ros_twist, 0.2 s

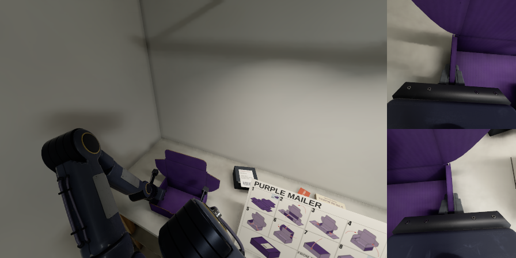R 419 109 27, 55 -2 -84, -5 -100 0, 9. L 432 344 27, 55 -3 -83, -5 -100 0, 10. Base. Camera 55 31 760, 78 27 -57, 33 -95 0

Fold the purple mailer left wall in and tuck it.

right_twist: {linear: {x: 0.050, y: 0.038, z: -0.002}, angular: {x: -0.03, y: 0.00, z: 0.38}}
right_gripper: {position: 0.006}
left_twist: {linear: {x: -0.041, y: 0.041, z: 0.000}, angular: {x: 0.01, y: 0.00, z: 0.39}}
left_gripper: {position: 0.009}
cmd_vel: {linear: {x: 0.000, y: 0.000}, angular: {z: 0.00}}
